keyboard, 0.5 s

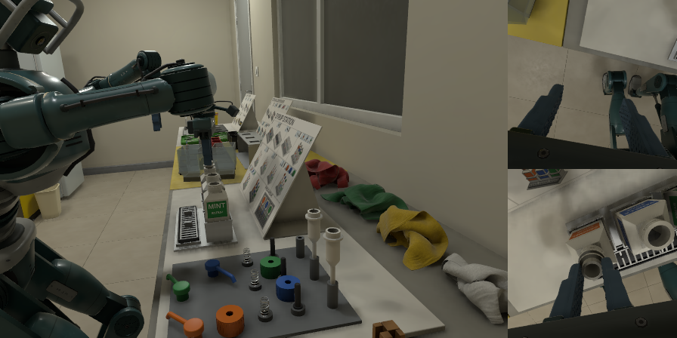R -139 216 939, 1 100 1, 2 1 -100, 22. L -329 140 1148, 1 100 0, 19 0 -98, 65. Base. Camera 392, -1 26 97, 100 5 0

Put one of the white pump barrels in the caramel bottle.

R> f5 z14
